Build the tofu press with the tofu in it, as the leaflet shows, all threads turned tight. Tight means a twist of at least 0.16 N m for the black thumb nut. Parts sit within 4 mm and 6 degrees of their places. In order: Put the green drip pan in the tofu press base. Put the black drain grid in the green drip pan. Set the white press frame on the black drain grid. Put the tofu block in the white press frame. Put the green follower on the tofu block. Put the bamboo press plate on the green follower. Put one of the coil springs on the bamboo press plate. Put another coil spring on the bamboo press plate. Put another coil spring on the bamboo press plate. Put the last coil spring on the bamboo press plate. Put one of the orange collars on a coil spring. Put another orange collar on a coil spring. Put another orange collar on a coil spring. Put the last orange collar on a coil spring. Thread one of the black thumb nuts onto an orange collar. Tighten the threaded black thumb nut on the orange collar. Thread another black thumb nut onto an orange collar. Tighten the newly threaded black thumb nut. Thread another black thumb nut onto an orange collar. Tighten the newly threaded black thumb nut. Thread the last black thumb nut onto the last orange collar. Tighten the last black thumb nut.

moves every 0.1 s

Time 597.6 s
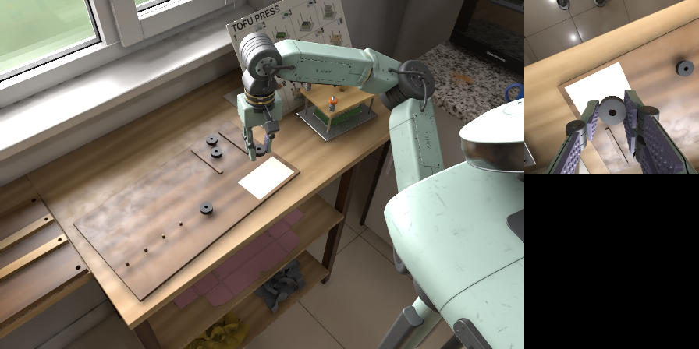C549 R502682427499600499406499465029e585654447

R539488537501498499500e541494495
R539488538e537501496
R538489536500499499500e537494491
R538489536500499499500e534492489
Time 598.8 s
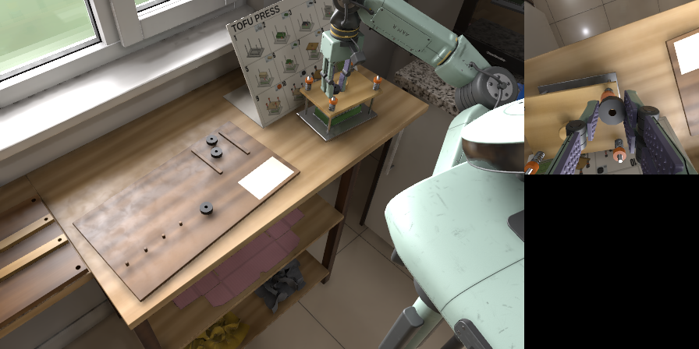C549 R550674473500600500408500461029e623649436

R503512504
R500504500500499499500
R500500499
R500499500500500500500
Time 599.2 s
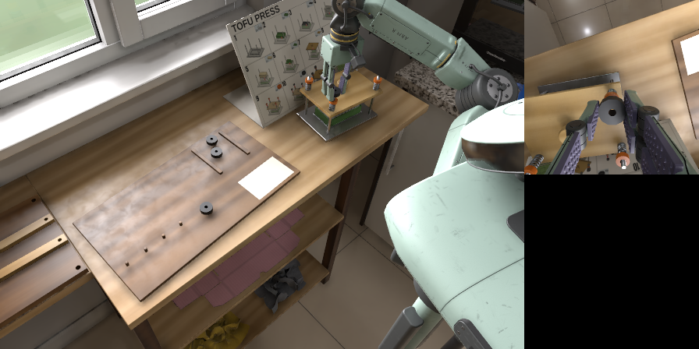C549 R551676473501600500408500460029e624650436

hold
hold
R500501500
R500502500
R500503500
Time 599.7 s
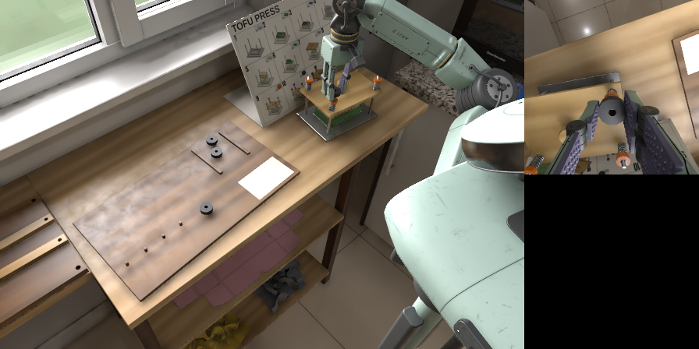C549 R551676473500600500408500460029e625651436

R500504500
R500505500
R500506500
R500506500
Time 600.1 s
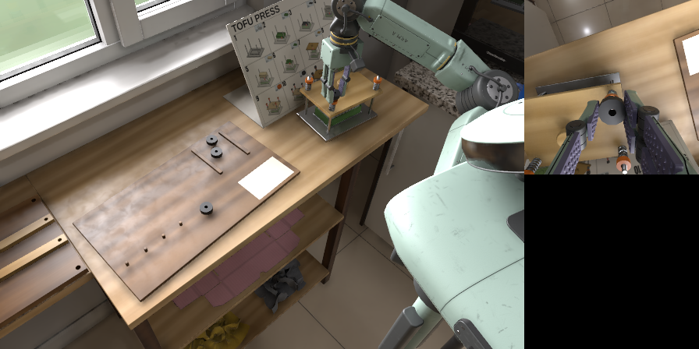C549 R551678473500600500408500460029e625652436

hold
R500500500
R499500500
hold
hold
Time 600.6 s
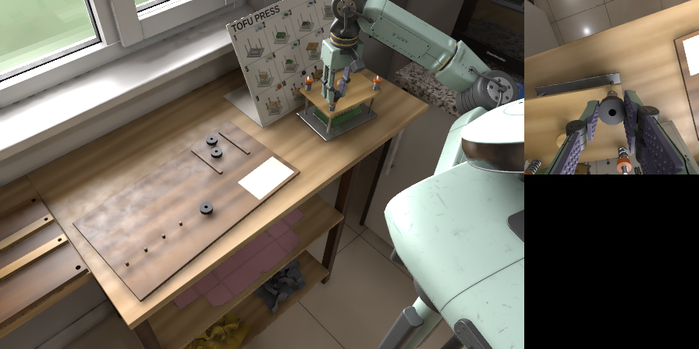C549 R551678473500600500408500460029e625652436

hold
hold
R499500500500513500504
R499500500500528500500
R499500500500539500500
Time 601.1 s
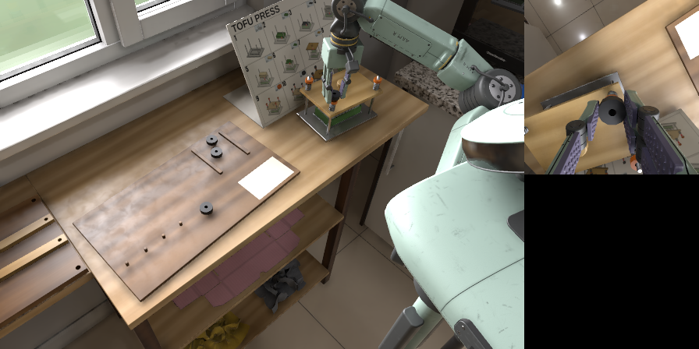C549 R551678473500600500401500487029e626650435

R499500500500547500500
R499500500500551500500
R499500501500553500500e499486492
R499500501500552500500e499492495
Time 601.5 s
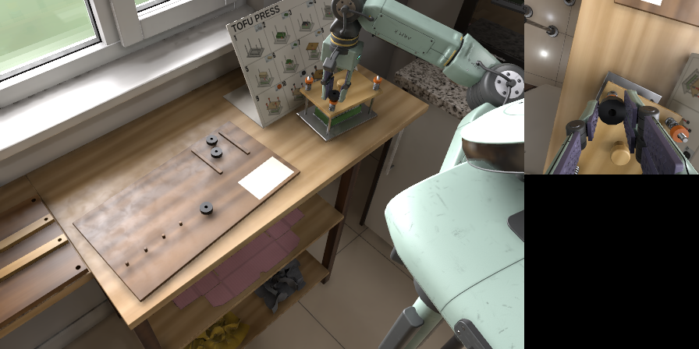C549 R551678473500600500420500559029e626644431

R499500501500550500500e499501501
R499500501500537500500e499503503
R499500501500525500500
R499500501500519500500
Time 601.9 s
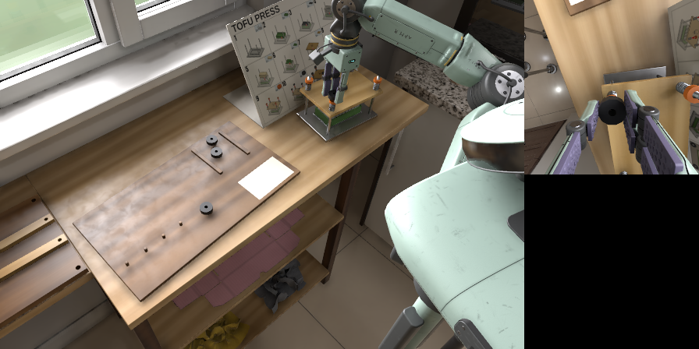C549 R551678473500600500459500591029e626644431

R499500501500517500500e499501501
R499500501500517500500e499507505
R499500501500520500500
R499500501500532500500e499495498
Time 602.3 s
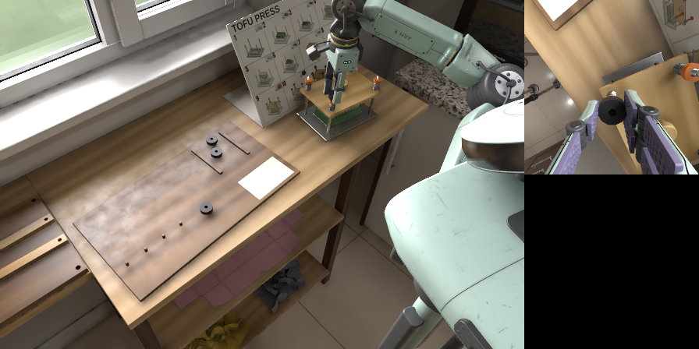C549 R551678473500600500488500599029e626644431

R499500501500545499500e499498499
R500500501500550499500e499502502
R500500501500552500500e499500501
R500500501500552500500e499502502
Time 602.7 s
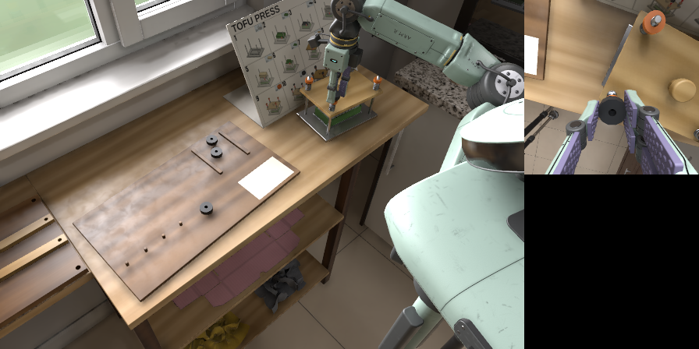C549 R551678473500600500560500580029e626644431

R500500501500551500500e499498499
R500500501500552500500e500500500
R500500501500552500500e500500500
R500500501500551500500e500501501
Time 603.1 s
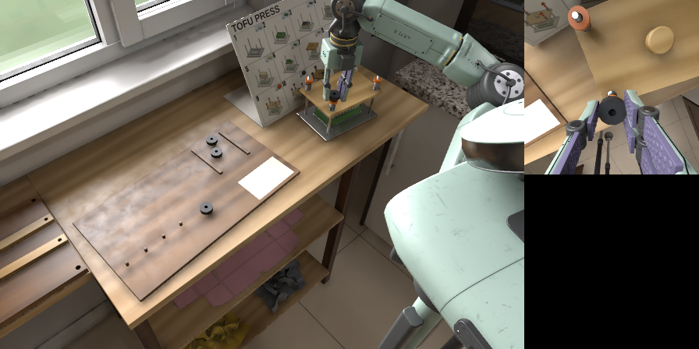C549 R550678473500600500599500514029e626644431

R500500501500552500500e500498499
R500500501500551500500e500498499
R500500501500552499500e500502501
R500500500500551499500e499500500
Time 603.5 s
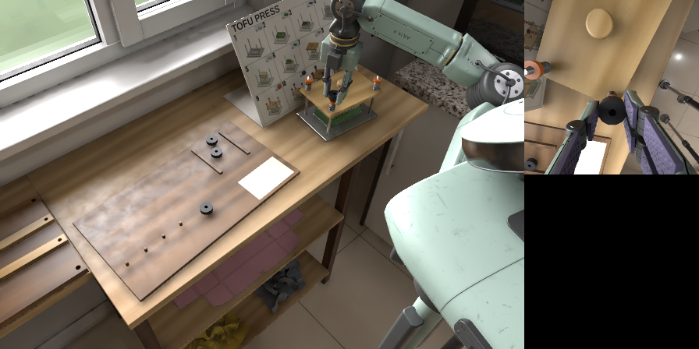C549 R550678473500600500580500440029e626644431

R500500500500550500500e500503501
R500500500500543500500e500501500
R500500500500532500510
R500500500500518500509
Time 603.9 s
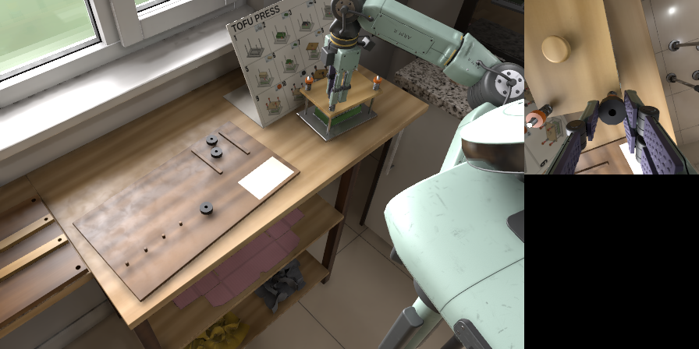C549 R551678473500600500534500406029e626643431

R500500500500506500500
hold
hold
hold
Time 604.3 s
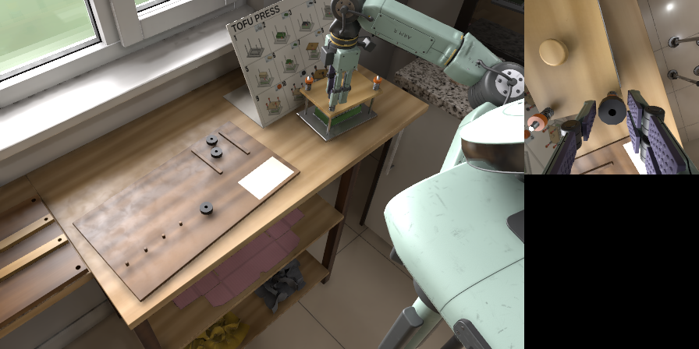C549 R551678473500600500532500405038e626642430

R500500500500498500500
R500500500500487500500
R500500500500473500500
R500500500500460500500
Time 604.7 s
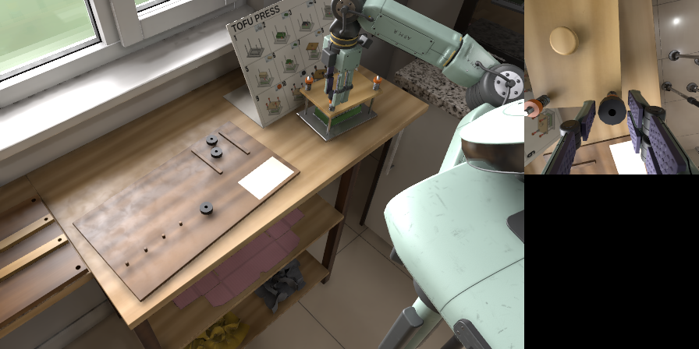C549 R551678473500600500557500418038e626644431

R500500500500452500500
R500501500500450500500e498520513
R500501500500449500500
R500500500500447500500e498505504
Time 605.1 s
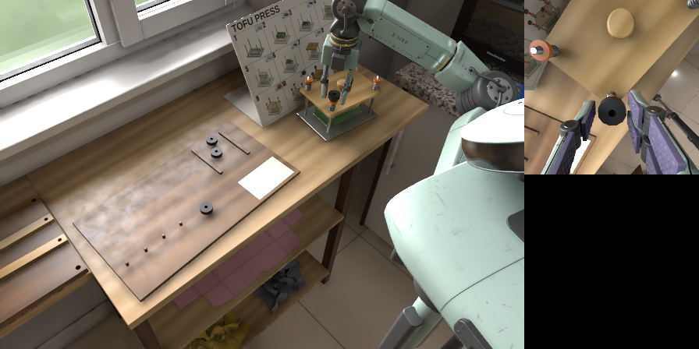C549 R551679473500600500598500480038e625652437

R500500500500448500500e499499500
R500499500500448500500e499497499
R500500500500448500500e500500500
R500500500500449500500e500498499
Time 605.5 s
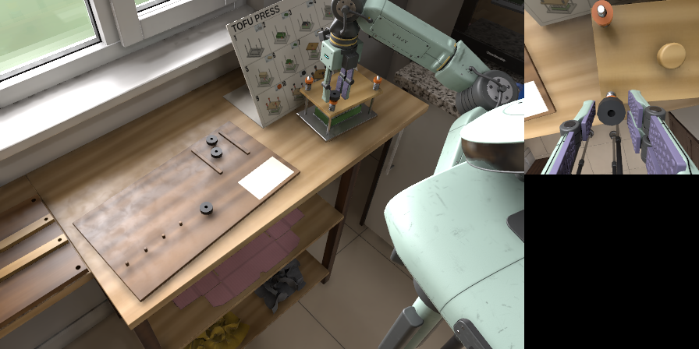C549 R551678473500600500582500557038e625652436

R500500500500449500500e500501500
R500500500500449500500e501499499
R500500500500449500500
R500500500500448500500e501501500
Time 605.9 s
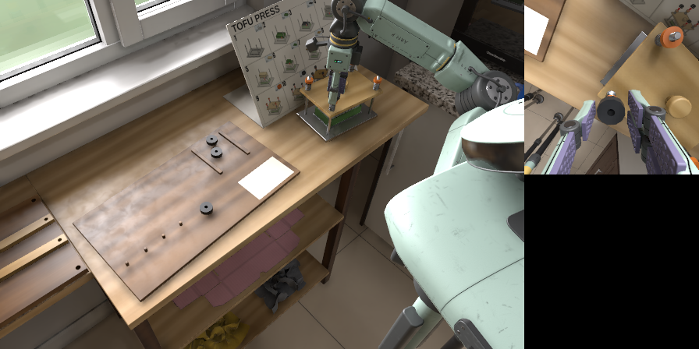C549 R551678473500600500519500598038e625652437

R500501500500449500500e500501500
R500500500500448500500e501497498
R500500500500448500500
R500499500500448500500e500498499
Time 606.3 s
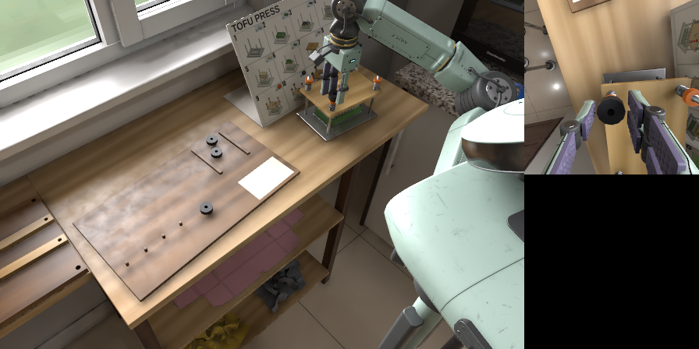C549 R551678473500600500444500583038e625653437

R500500500500449500500e500499499
R500500500500449500500e500497498
R500501500499448500500e500501501
R500500500500449500500e500498500
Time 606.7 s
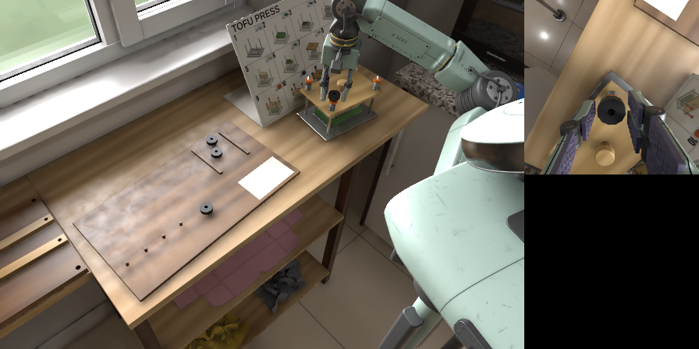C549 R551678473500600500404500528038e625652437

R500500500500450500500e500502501
R500500500500456500500e500499499
R500500500500466500500e501495497
R500499500500482500500
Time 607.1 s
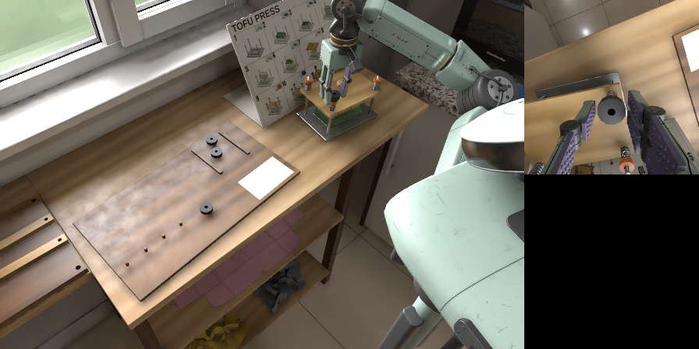C549 R551678473500600500408500461038e625651436

R500500500500494500500
hold
R500500500500500500485
hold
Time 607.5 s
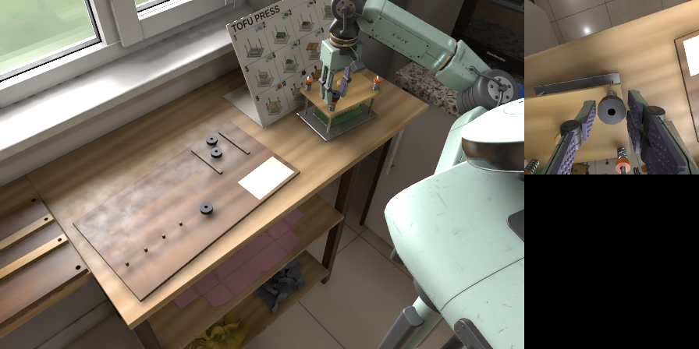C549 R551678473500600500409500459035e625651436

hold
hold
hold
hold
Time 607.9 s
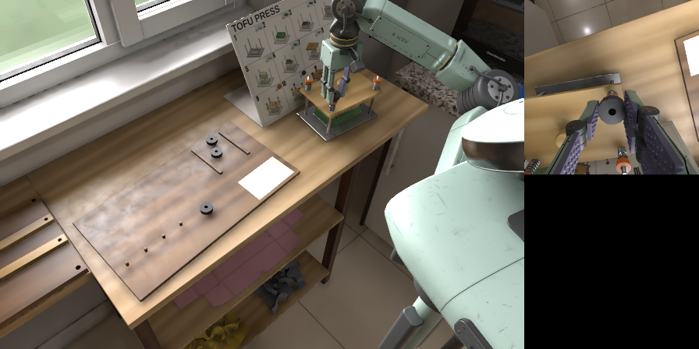C549 R551678473500600500409500459029e625651436

R499500500500500500493
R499500500500500500504
hold
hold
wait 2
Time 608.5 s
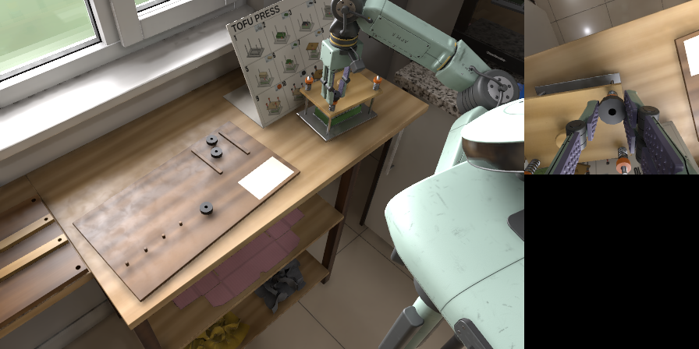C549 R551678473500600500409500459029e625651436

R499500500500513500500
R499500500500528500500
R499500500500539500500
R499500500500548500500e502481487
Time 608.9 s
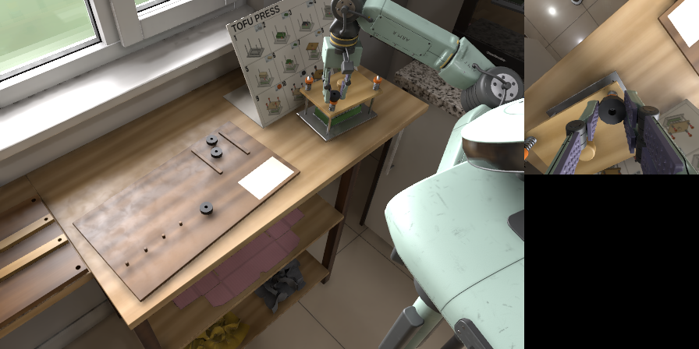C549 R551678473500600500400500504029e626648434

R499500500500552500500e501482488
R499500500500552500500e501494495
R499500500500552500500e500497498
R499500500500553500500e500499499
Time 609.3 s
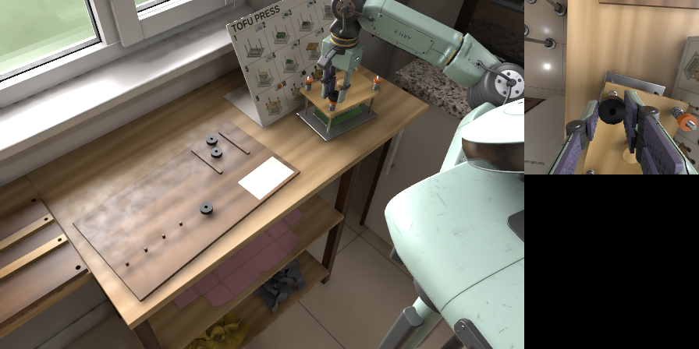C549 R551678473500600500432500573029e626643431

R498500500501553500500e500502501
R499500501500553500500e499500501
R499500501500551500500e499502502
R499500501501552500500e499498499
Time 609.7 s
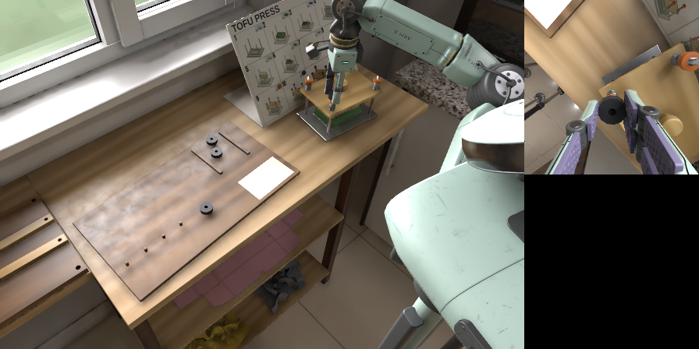C549 R551678473500600500503500600029e626644431

R499500501500552500500e499500500
R499500501500553500500e499500501
R499500501500552500500e499501502
R499500502501553500500e499497499
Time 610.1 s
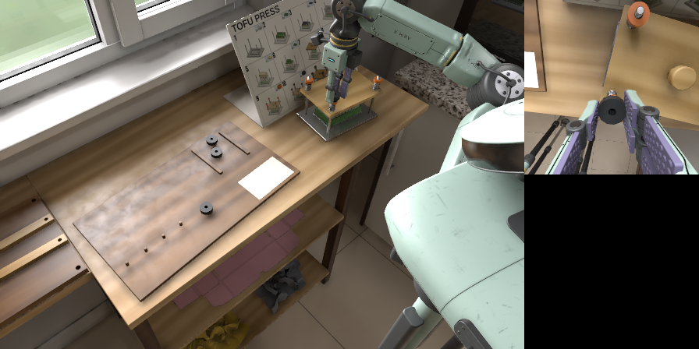C549 R551679473500600499574500568029e626644431

R499500502501553500500e499498499
R500500502500552500500e499502502
R500500502500553499500e499500501
R500500501501553499500e500502502
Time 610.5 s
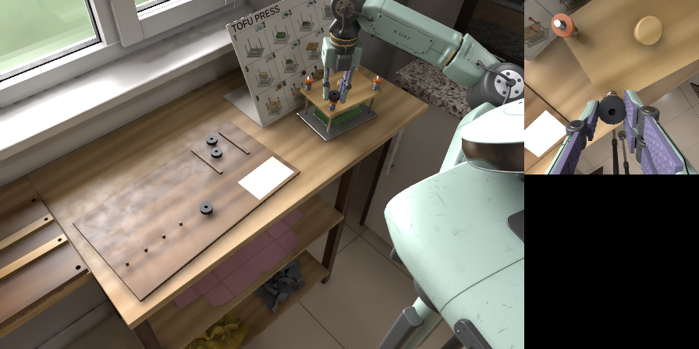C549 R550679473500600499600500496029e626644431

R500500501501553500500
R500500501500552500500e499499499
R501500501500552499500e499501501
R501500501500550499500e499502502
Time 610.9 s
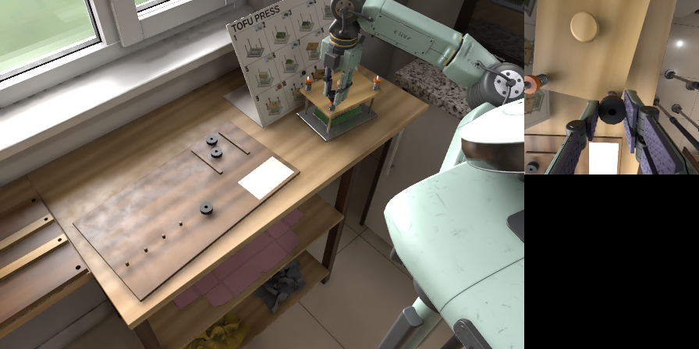C549 R550679473500600500568500426029e626644431

R501500501500543500500
R501500500500533500510e500498499
R501500500500518499509
hold
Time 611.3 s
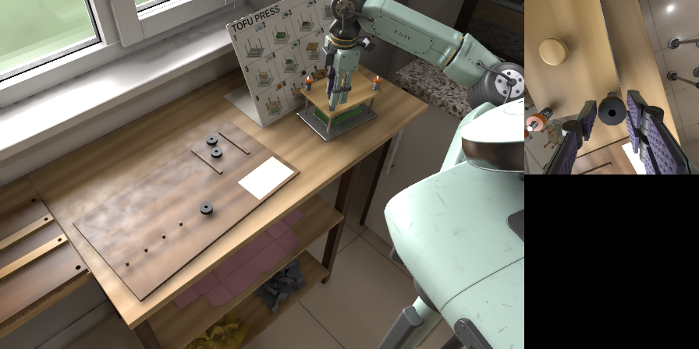C549 R551679473500600500532500405038e626643431

R500500500500501500500
R499500500500498500500
R500500500500487500500
R500500500500474500500
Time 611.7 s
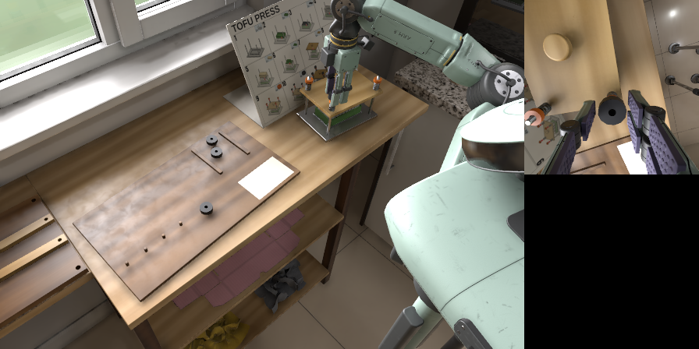C549 R551679473500600500545500411038e626644431

R500500500500461500500e499517511
R500500500500453500500
R500501500500449500500
R500500500500449500500e498509506
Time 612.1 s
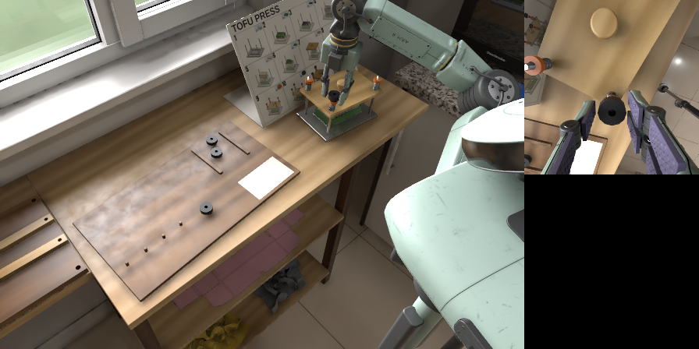C549 R551679473500600500593500462038e626651436

R500500500500448500500e498504503
R500500500500448500500e500500500
R500500500500448500500e500500500
R500500500500448500500e500498499
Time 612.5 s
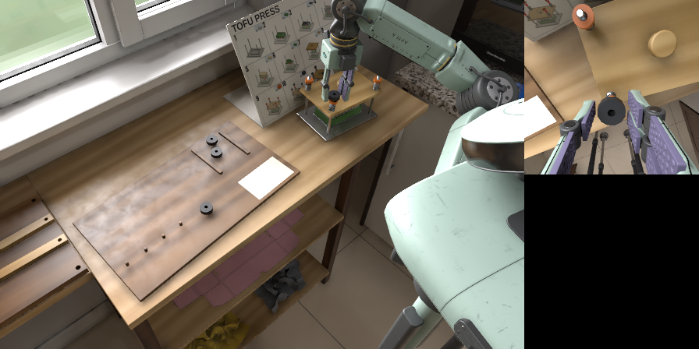C549 R551679473500600500592500539038e625652436

R500500500500448500500e500500500
R500500500500448500500e500499499
R500500500500450500500e500500500
R500500500500448500500e500499500
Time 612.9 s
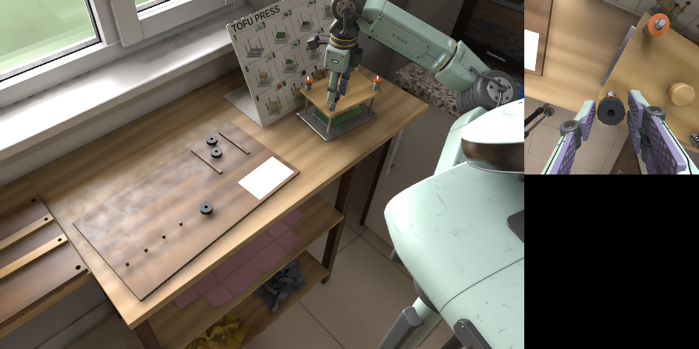C549 R551679473500600500538500593038e625652436

R500500500500448500500e500500500
R500500500500449500500e499504502
R500500500500449500500e500502501
R500500500500449500500e499500501
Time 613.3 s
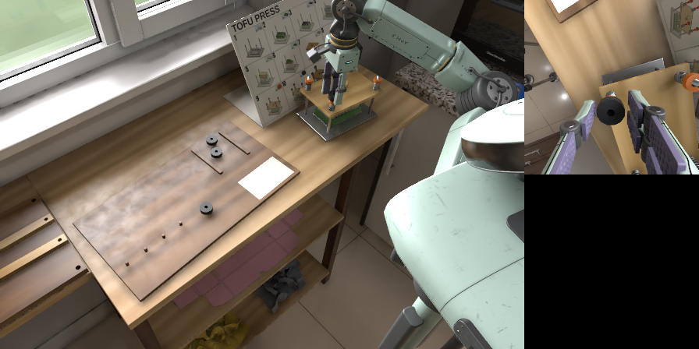C549 R551679473500600500461500592038e625653437

R500500500500448500500e500498499
R500500500500449500500e500500500
R500500500500449500500e500499500
R500500500500449500500e499500501
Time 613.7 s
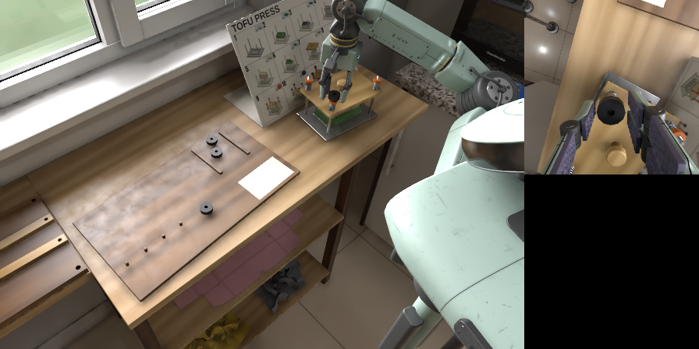C549 R551679473500600500412500547038e626652437

R500500500500448500500e500498499
R500500500500450500500e499501501
R500500500500457500500e500497498
R500500500500467500500
